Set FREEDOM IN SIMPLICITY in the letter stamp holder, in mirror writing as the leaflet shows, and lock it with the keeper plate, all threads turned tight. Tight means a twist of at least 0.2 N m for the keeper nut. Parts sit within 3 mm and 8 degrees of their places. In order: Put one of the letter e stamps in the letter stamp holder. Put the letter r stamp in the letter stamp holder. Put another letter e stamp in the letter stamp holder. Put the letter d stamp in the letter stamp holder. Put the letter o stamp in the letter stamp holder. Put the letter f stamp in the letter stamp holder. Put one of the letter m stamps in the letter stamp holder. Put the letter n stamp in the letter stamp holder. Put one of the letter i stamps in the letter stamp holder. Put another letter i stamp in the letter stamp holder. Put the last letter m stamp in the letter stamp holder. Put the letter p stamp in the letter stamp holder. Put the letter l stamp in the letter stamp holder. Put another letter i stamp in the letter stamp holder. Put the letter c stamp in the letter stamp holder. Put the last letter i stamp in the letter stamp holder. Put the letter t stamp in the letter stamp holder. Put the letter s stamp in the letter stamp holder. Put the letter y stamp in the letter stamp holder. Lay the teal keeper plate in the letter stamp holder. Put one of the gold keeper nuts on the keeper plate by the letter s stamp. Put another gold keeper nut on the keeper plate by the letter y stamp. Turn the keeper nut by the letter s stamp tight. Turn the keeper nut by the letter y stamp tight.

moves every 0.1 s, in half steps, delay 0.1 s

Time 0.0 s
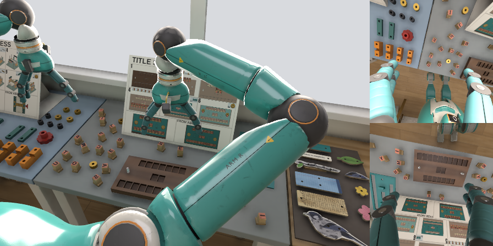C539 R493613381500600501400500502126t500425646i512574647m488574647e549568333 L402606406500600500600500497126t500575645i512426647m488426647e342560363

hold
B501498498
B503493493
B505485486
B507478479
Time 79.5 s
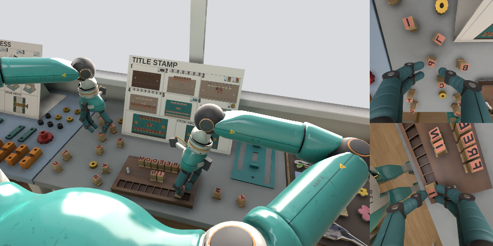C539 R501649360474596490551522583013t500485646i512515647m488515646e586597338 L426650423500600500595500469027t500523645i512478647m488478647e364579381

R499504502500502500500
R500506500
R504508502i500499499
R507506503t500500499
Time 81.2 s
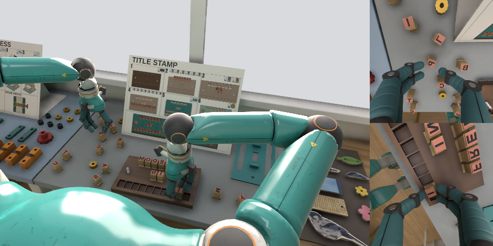C539 R499653360501600503555497583020t500481645i512518646m488518647e573592351 L426650423500600500595500469027t500523645i512478647m488478647e364578381

hold
R502476501499508502500t500496500i500504500m500504500
R508454502499518502500
R528458507500534500500
R548474510500550500500
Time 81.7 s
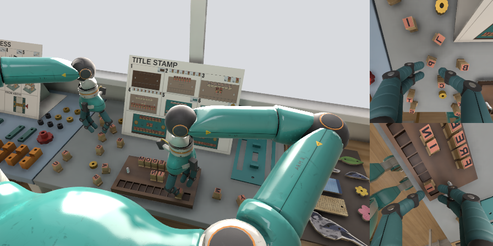C539 R500647360500600502563498578026t500477645i512521646m488521647e574589349 L425650423500600500595500469027t500523645i512478647m488478647e364578381

R566488514499558502500
R575498516497558501500
R575506516497558501500
R571512514498558499500e541496442
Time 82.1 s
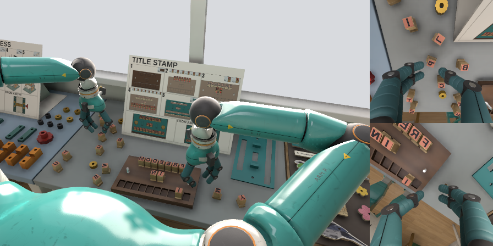C539 R517645364500600501592500539028t500477645i512522646m488522647e587587335 L426650423500600500595500469027t500523645i512478647m488478647e364578381

R558522512498558499500e528498456
R542526509500552500500
R522518504501530498500
R506506501501510498500
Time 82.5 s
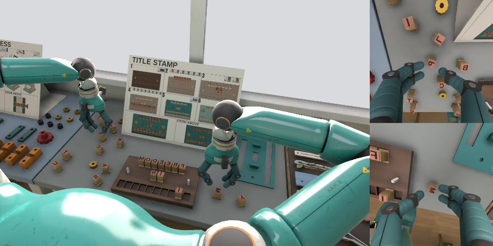C539 R527649366500600500600500505028t500477645i512522646m488522647e591588328 L426650423500600500595500469027t500523645i512478647m488478647e364579381

R500502500
hold
R500502500
R497512501499498502500
R496522503
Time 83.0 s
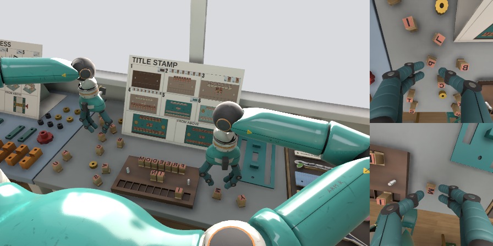C539 R527650366500600500600500503028t500477645i512522646m488522647e591588328 L426650423500600500595500469027t500523645i512478647m488478647e364579381

R499526502
R500526500
R500522500t500504499i500497499m500496499
R500516500t500502500i500498500m500499500
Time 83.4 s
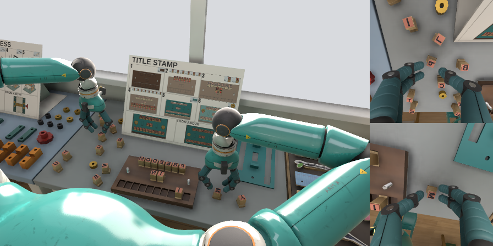C539 R527656366500600500600500504028t500477645i512522646m488522647e592591329 L426650423500600500595500469027t500523645i512478647m488478647e364579381

R500508500t500506499i500495499m500495499
Rt500500501i500500501m500500501
hold
Rt500503501i500497501m500497501
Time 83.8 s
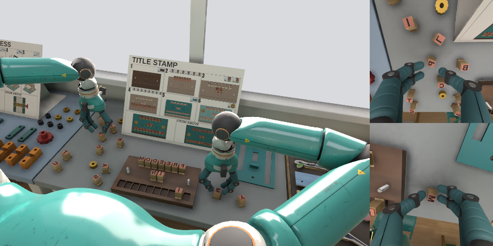C539 R526657366500600500600500504023t500480645i512520647m488520647e592592329 L426650423500600500595500469027t500523645i512478647m488478647e364579381

R500502500t500503499i500498499m500497499
Rt500513495i500490496m500489496
Rt500503499i500497499m500497499
Rt500509497i500492498m500492498
Rt500514494i500490497m500486495
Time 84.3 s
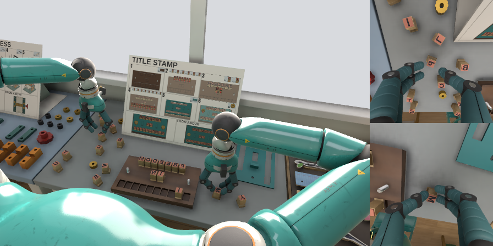C539 R526657366500600500600500504012t500486644i512513645m488516646e592592329 L426650423500600500595500469027t500523645i512478647m488478647e364579381

Rt500516493i500489496m500485494
Rt500512495i500494498
Rt500507498i500500501m500488496
Rt500503499i500504502m500490497
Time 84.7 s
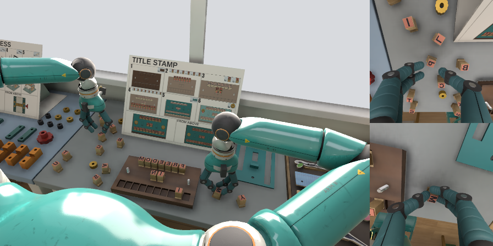C539 R526657366500600500600500504004t500489643i512504642m488516646e592592329 L426650423500600500595500469027t500523645i512478647m488478647e364579381

Rt500501500i500506503m500492498
R498482499501494498500t500499501i500507503m500494499
R496450500501486498500t500499501i500506502m500495499
R483436499500470496500t500499500i500505501m500496499
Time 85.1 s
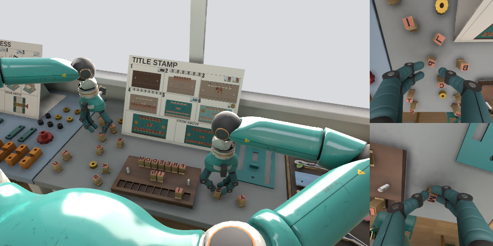C539 R526656366500600500600500506009t500487644i512509645m488516647e591591329 L426650423500600500595500469027t500523645i512478647m488478647e364579381

R467446495502450492500m500497499e473474534
R452462493503438488500m500498499e462476548
R444472493502434487500i500502501
R440478491500434487500i500500501m500498499
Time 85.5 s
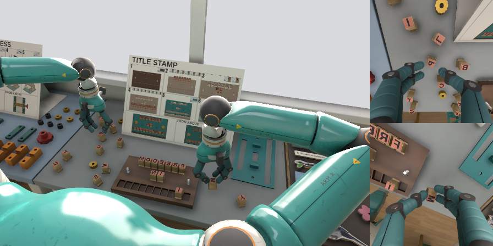C539 R518644365507600503589492545013t500484645i512514646m488515647e583585339 L426650423500600500595500469027t500523645i512478647m488478647e364579381

R439482493497436488500t500503499i500499500m500496499
R439490493495436487500t500504499i500498499
R437494492496436485500e430488558
R438500490496436485500t500502500e424486552
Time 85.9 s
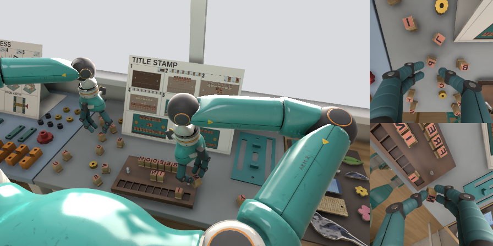C539 R505640363515599507556486582012t500485645i512513646m488515647e569583352 L426650423500600500595500469027t500523645i512478647m488478647e364579381

R440504491493436486500t500501500m500497499e425492546
R445508494492436485500i500501501e425478535
R452516495491438482500t500501500e425482531
R463528494492448485500i500502501m500498499e441504527
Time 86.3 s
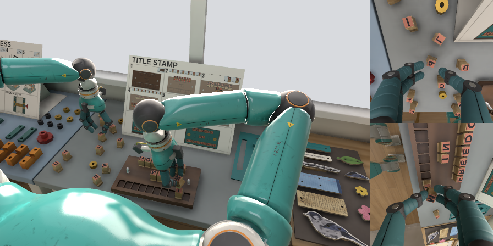C539 R494641362521597511514486598012t500485645i512513646m488515647e556580359 L425650423500600500595500469027t500523645i512478647m488478647e364579381

R482544496493468492500t500500499e469524518
R496538500496486498500
R500520500500496500500m500499500
Rt500501500
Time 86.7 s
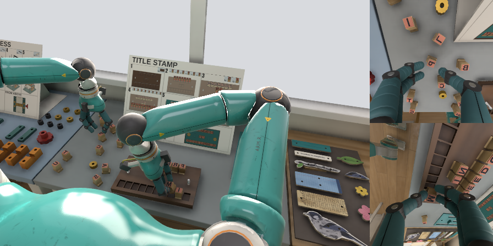C539 R489649361526596513486491599014t500484645i512514646m488515646e548583364 L426650423500600500595500469027t500523645i512478647m488478647e364579381

Rt500505499i500498499m500496499
R500500500500500500500t500506499i500496499m500494498
R500502500t500505499i500497499m500495498
R498506499504498497500t500502500i500499500
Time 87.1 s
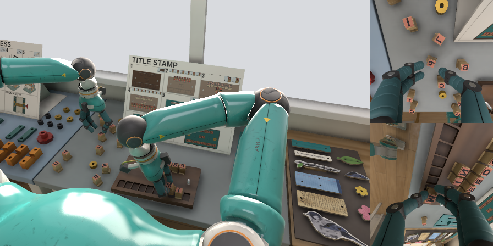C539 R489649361526596513486490599011t500486645i512513646m488515647e548583364 L426650423500600500595500469027t500523645i512478647m488478647e364579381

R496508498t500501500m500496499
R498508499i500502501m500497499
R497508496t500501499
R494504495t500500499
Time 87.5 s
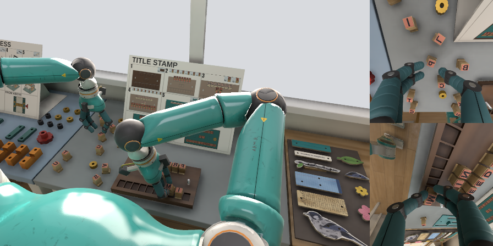C539 R488651361527595515485489598012t500485646i512513646m488515647e546584364 L425650423500600500595500469027t500523645i512478647m488478647e364579381

R495502496497500507500m500498499
R504502502493500519500i500501500
R513504506488498530500t500501500
R517508506483498536500
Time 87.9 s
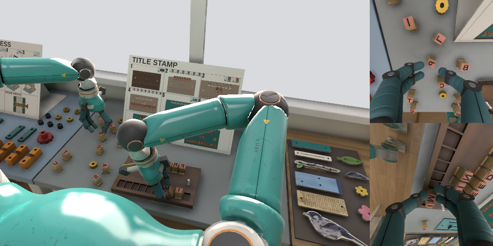C539 R488652360518598511486491599013t500484645i512514646m488515646e555587362 L425650423500600500595500469027t500523645i512478647m488478647e364579381

R513508504485500531500m500499500
R505504503t500500499m500500501
Rt500498500i500501500m500502500
Rt500497500i500503500m500503500
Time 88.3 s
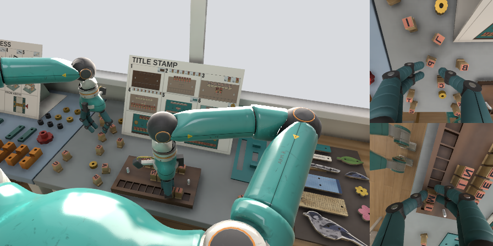C539 R490653361501600503487497599014t500484645i512514646m488516647e564591357 L426650423500600500595500469027t500523645i512478647m488478647e364579381

hold
Ri500503500
hold
Rt500499500
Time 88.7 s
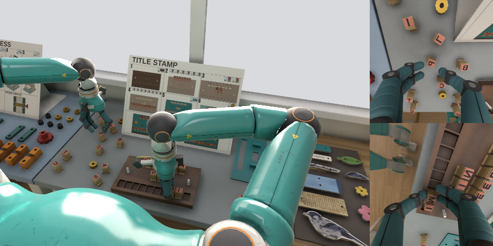C539 R490653361501600503487497599020t500481645i512518646m488518647e564591357 L425650423500600500595500469027t500523645i512478647m488478647e364579381

Ri500501500
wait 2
R510466503499502502500t500496500i500504500m500504500 L500512500
R524434505499504502500 L501524503499502502500
R561434511500508500500 L502528501
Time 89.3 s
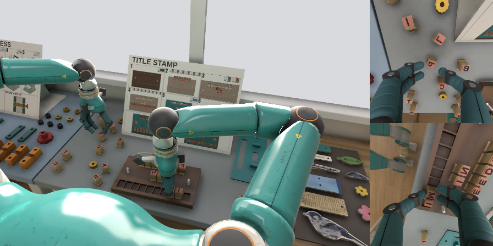C539 R492645362500600503488497599025t500478645i512521647m488521647e567588355 L426653423500600500595500468027t500523645i512478647m488478647e365580382

R596454517498510499500e581476428 L500526500m500501500
R617468520497510501500e590482408 L500522500t500496499i500503499m500504499
R621476520497508501500 L500516500t500497500i500503500m500504500
R621484520498508499500 L500510500t500496500i500505500m500505500
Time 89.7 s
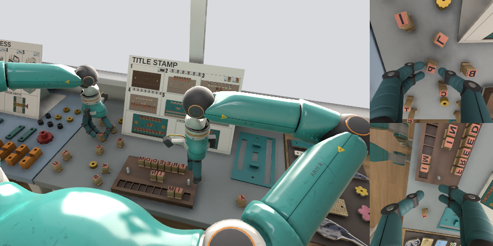C539 R513638365500600502495498600028t500477645i512522647m488522647e581584341 L426657423499600500595501468024t500521645i512479646m488480646e365581383

R621490520498508499500 Lt500497501m500504501
R620494522498508499500 L500500500t500496500i500504500m500503500
R620498522500508500500 Lt500491497i500507498m500507497
R620504522500508500500 Lt500498500i500502500m500501499
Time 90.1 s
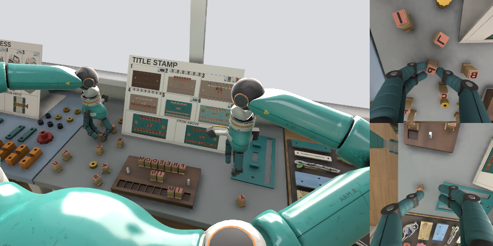C539 R543636371500600501502499600028t500477645i512522647m488522647e596585317 L426658423499600500595501468014t500516645i512484646m488485646e365582383

R615508519498508499500 Lt500495499i500504499m500505499
R593518518499510497500e511500463 Lt500493498i500507498m500506499
R566524514501508498500e505496476
R535516506501504498500e503502490 Lt500495498i500506498
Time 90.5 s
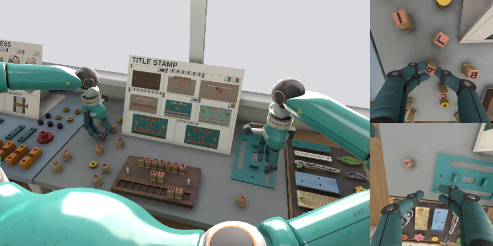C539 R562639375500600500508500600028t500477645i512522647m488522647e598585309 L426658423499600500595501468008t500513644i512484646m488490645e365582383

Re502504496 Lt500497499i500505498m500500501
Lt500499500i500504499m500498501
Lt500500501i500503499m500497501
hold
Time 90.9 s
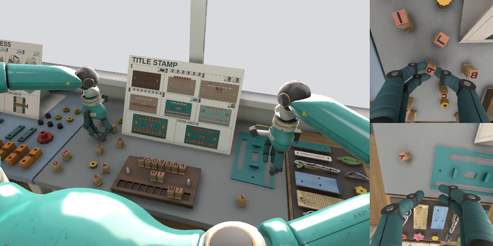C539 R565640375500600500509500600028t500477645i512522647m488522647e599585308 L426658423499600500595501468009t500514645i512484646m488491645e365582383

Lt500500499i500502500m500498501
L500482500t500500499m500498501
L501448498499502497500
L518430482500514496500e495470487
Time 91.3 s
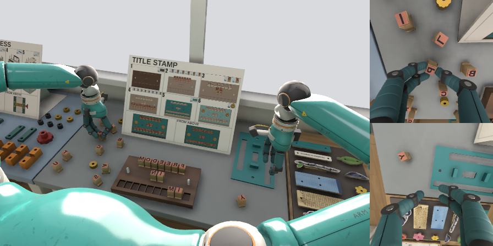C539 R565640375500600500509500600028t500477645i512522647m488522647e599585308 L426653423500600500595500467011t500515645i512484647m488489646e364580382

L545440453503532493500
L566456432506542492500m500499500
L575470423507544490500
L578480420506540492500
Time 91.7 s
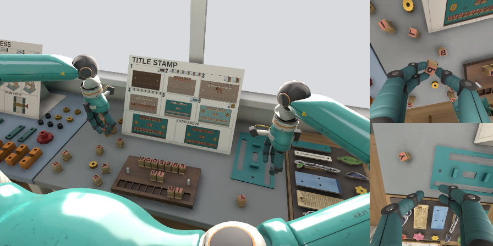C539 R565640375500600500508500600028t500477645i512522647m488522647e599586308 L438642410506600503582497442012t500515645i512484647m488488646e365576380

L579486418506538492500i500501499e532482513
L579492418506536492500e539482516
L579494418506536492500t500500501e549482519
L580496416508536493500i500501500e558486523
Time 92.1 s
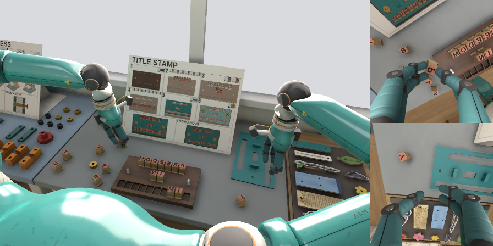C539 R565640375500600500509500600028t500477645i512522647m488522647e599585308 L456640391513599506562497422012t500516645i512484646m488488646e374572384

L580498416508536493500e566488525
L577502417508536493500e576488523
L579504418510538494500t500499499e585486521
L577510417512540493500e594488516
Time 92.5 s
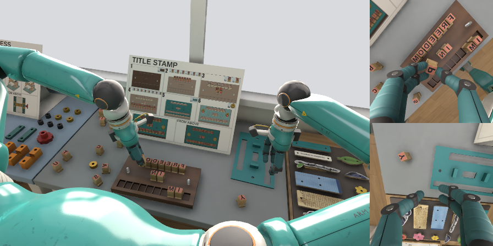C539 R565640375501600500508500600028t500477645i512522647m488522647e599585308 L473640373520598509537501407013t500516646i512484647m488488646e391569389

L574518420514544493500
L554530442512536494500
L529546472507522495500
L508542493
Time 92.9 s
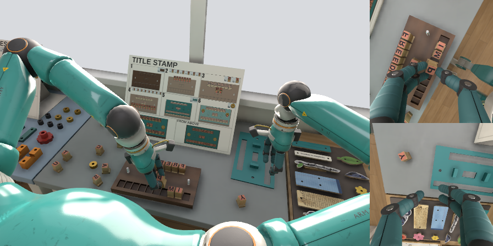C539 R565640375500600500509500600028t500477645i512522647m488522647e599585308 L485647360526596511513508401012t500516645i512484647m488488646e408570392

L498522499500502500500
hold
hold
hold
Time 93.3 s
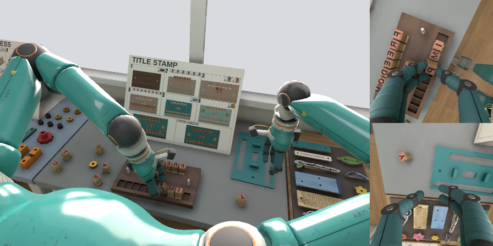C539 R565640375500600500508500600028t500477645i512522647m488522647e599585308 L485650360526596511512508401012t500516645i512484647m488488646e409572393

L501504503499498497500
L501506503497496496500
L500508500
L498508499
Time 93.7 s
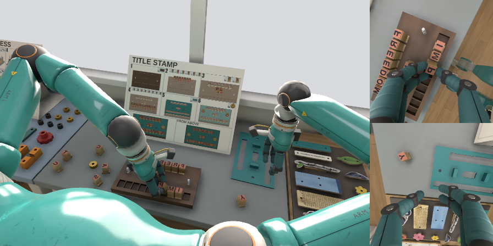C539 R565640375500600500508500600028t500477645i512522647m488522647e599585308 L485651361527596510514507401012t500516645i512484647m488488646e408573393

L495506496
L495504496
L500502500494500513500
L507502503489500528500
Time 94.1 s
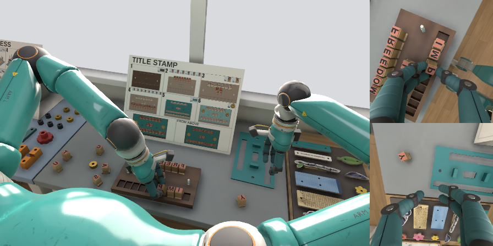C539 R565640375501600500508500600028t500477645i512522647m488522647e599585308 L484652360524597509514505401012t500516645i512484647m488488646e409574393

L514506507485500535500e555494495
L515508505484500534500e558500494
L510506503490500522500i500501500
L502502501t500501500i500499500m500499500
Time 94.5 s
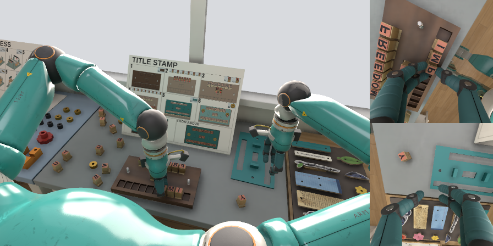C539 R565640375500600500509500600028t500477645i512522647m488522647e599585308 L486653361501600499513499401012t500516645i512484647m488488646e420574392

Lt500503500i500498500m500497500
Lt500504500i500496500m500496500
Lt500502500i500497500
Lt500501500i500499500m500496500
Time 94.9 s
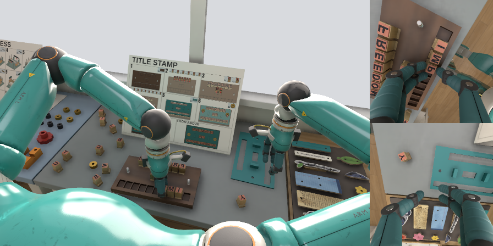C539 R565640375500600500508500600028t500477645i512522647m488522647e599585308 L486653361501600499513499401019t500519645i512481647m488485646e420574392

hold
hold
hold
L491474514t500504500i500497500m500496500
L479450530
